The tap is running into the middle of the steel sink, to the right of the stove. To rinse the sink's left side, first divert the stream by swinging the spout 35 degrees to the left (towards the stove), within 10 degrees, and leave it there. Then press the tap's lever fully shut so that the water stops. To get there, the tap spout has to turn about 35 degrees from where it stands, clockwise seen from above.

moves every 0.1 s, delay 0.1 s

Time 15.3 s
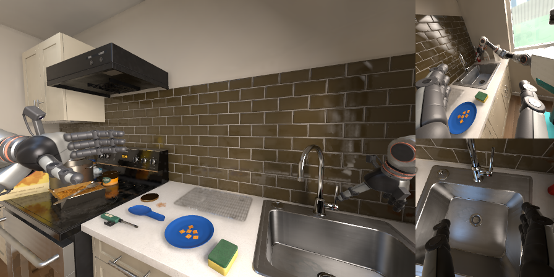C504 R637561374512581558598500481126t500424645i523574647m500574647r477574647e646576288 L441515330599509506502535406126t500576645i523426647m500426647r477426647e371576277

hold
hold
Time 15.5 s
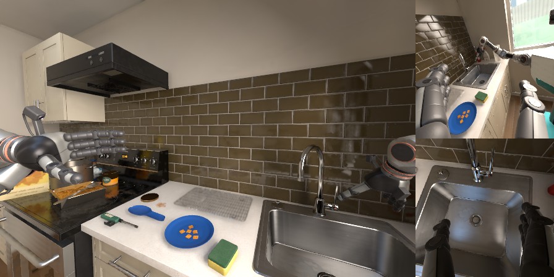C504 R637561374512581558598500481126t500424645i523574647m500574647r477574647e646576288 L441515330599509506502535406126t500576645i523426647m500426647r477426647e371576277

done
